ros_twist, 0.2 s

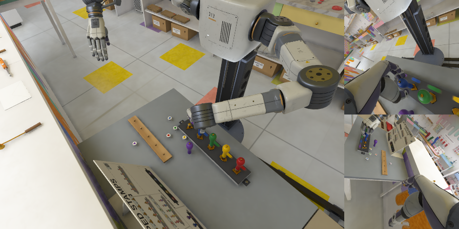R 540 -319 1113, 0 0 -100, 65 76 0, 96, tips 15 -12 123, 21 106 124, 4 106 125, -13 107 122, -28 104 102. L 480 206 960, 0 1 -100, 68 73 0, 33, tips 15 -22 124, 24 -71 126, 6 -71 125, -10 -40 66, -22 -39 60. Base. Camera 885 500 1638, -42 -48 -77, -71 70 -5

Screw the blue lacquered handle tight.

right_twist: {linear: {x: 0.000, y: 0.000, z: 0.000}, angular: {x: 0.00, y: 0.00, z: 0.00}}
right_gripper: {position: 0.096}
right_thumb: {thumb_x: 0.000, thumb_y: 0.000, thumb_z: 0.000}
right_index: {index_x: 0.000, index_y: 0.000, index_z: 0.000}
right_middle: {middle_x: 0.000, middle_y: 0.000, middle_z: 0.000}
right_ring: {ring_x: 0.000, ring_y: 0.000, ring_z: 0.000}
right_little: {little_x: 0.000, little_y: 0.000, little_z: 0.000}
left_twist: {linear: {x: -0.001, y: -0.002, z: 0.001}, angular: {x: 0.01, y: -0.01, z: 2.04}}
left_gripper: {position: 0.033}
left_thumb: {thumb_x: 0.000, thumb_y: 0.000, thumb_z: 0.000}
left_index: {index_x: 0.000, index_y: 0.000, index_z: 0.000}
left_middle: {middle_x: 0.000, middle_y: 0.000, middle_z: 0.000}
left_ring: {ring_x: 0.000, ring_y: 0.000, ring_z: 0.000}
left_little: {little_x: 0.000, little_y: 0.000, little_z: 0.000}
cmd_vel: {linear: {x: 0.000, y: 0.000}, angular: {z: 0.00}}
